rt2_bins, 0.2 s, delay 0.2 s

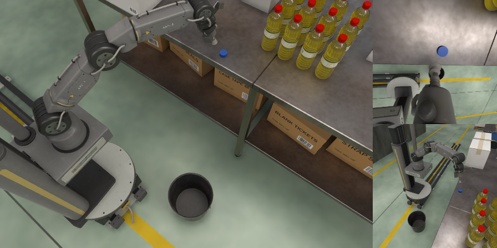R 661 -299 904, 26 -13 -96, 31 -93 21, 40. Base. Camera -15 -753 1779, 33 32 -89, 62 -78 -5

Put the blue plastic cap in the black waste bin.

0 135 117 115 128 128 128 255 128 128 128
